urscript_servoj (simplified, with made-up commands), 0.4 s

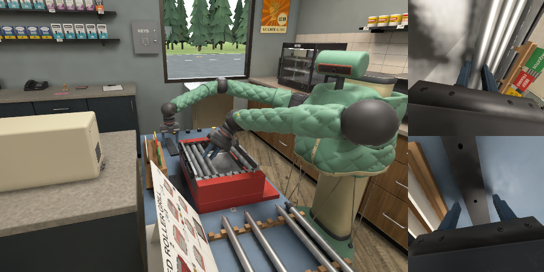R joints 102 47 -108 85 -81 81 -57, 890 -351 33, 0 1 -100, -100 -7 0, 70. L joints 116 34 -113 118 66 -69 0, 777 55 127, 61 -1 -80, 80 -1 61, 24. Torso joints 492. Base. Camera 1038 898 613, -26 -88 -40, -96 28 0
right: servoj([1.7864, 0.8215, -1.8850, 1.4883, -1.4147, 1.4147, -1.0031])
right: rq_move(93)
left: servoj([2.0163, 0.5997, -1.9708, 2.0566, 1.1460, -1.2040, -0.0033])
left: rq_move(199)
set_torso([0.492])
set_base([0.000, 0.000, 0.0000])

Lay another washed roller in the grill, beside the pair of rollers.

left: servoj([2.0156, 0.5986, -1.9707, 2.0563, 1.1464, -1.2050, -0.0033])
left: rq_move(164)
set_base([0.000, 0.000, 0.0002])
